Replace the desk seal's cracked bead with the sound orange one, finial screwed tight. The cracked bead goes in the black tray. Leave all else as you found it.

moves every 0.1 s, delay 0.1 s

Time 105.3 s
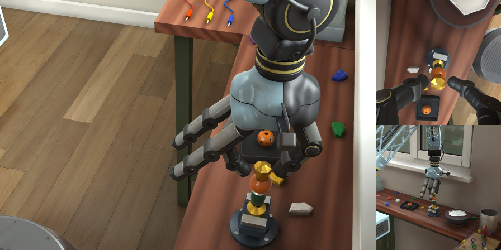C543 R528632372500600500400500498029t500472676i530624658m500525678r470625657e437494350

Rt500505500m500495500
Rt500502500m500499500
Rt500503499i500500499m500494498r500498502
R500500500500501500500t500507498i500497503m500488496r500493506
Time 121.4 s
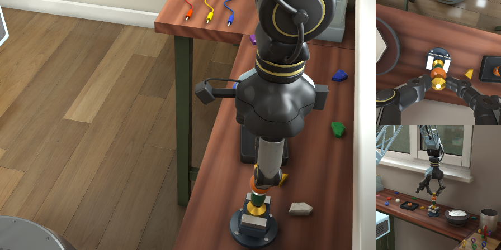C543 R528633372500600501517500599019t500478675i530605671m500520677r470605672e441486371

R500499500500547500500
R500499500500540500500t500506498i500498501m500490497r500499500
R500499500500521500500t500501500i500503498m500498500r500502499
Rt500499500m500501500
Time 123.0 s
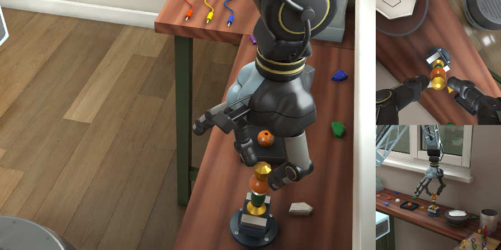C543 R528632372500600500426500568031t500472675i530619661m500526677r470615664e439489360

R499500500501453500500i500505496
R500500500501453500500r500505496
R500500499500458500500t500501501m500498500r500502498
R500501500500475500500t500504501m500494500
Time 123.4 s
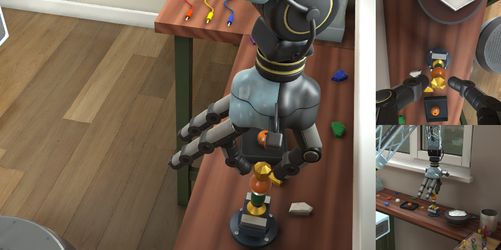C543 R528632372500600500401500512032t500472675i530624657m500527678r470624657e438493353

R500500501
R500500500500499500500t500505500m500494500
Rt500502499m500498499
R500500500t500505499i500498501m500493498r500498502
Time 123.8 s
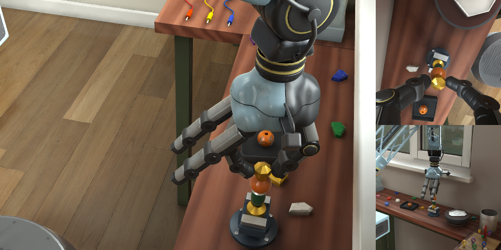C543 R528632372500600500400500497022t500476676i530624657m500521679r470624657e437494349

Rt500508497i500495504m500488495r500494505
Rt500513495i500493506m500480492r500493506
R500500500500501500500t500520491i500492506m500469485r500492506
R500499500500505500500t500524490i500492506m500464482r500492506
R500499500500517500500t500524489i500492506m500463481r500492506
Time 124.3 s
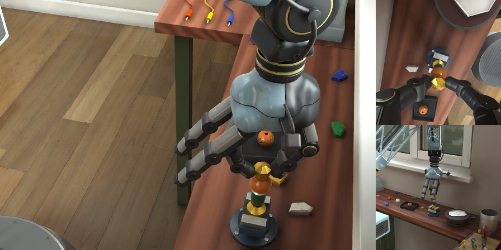C543 R528633372500600500400500498018t500478675i530618663m500519677r470618662e438494350

R500499500500528500500t500525489i500492505r500492505
R500499500500533499500t500524489i500492505r500492505
R500499500500534499500i500492505r500492505
R500499501500534500500i500492505r500492505
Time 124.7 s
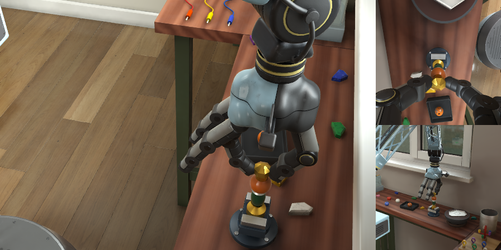C543 R528633372500600500406500533017t500479675i530608669m500519677r470608669e438492354

R500499500500534500500t500523490i500492505r500492505
R500499500500534500500i500493503m500464482r500492504
R500499500500534500500
R501499500500534500500
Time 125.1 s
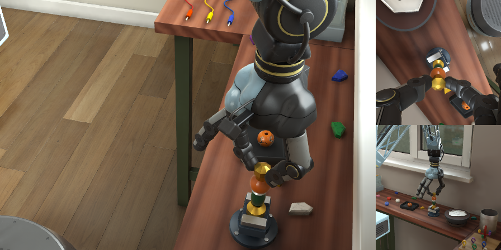C543 R528633372500600500435500576017t500478675i530599675m500519677r470599674e439489361

R501499500499534500500i500497501r500497501
R501499500499533500500
R501499500500533500500
R501499500500534500500
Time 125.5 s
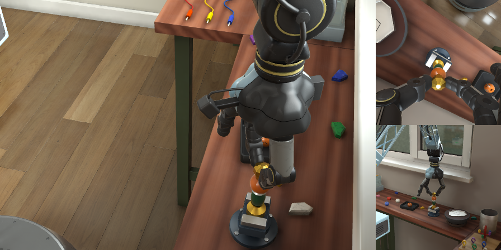C543 R528633372500600500481500598017t500479675i530595676m500519677r470595676e441487368

R501499500500534500500
R501499500499534500500
R501499500499534500500
R501499500500534500500
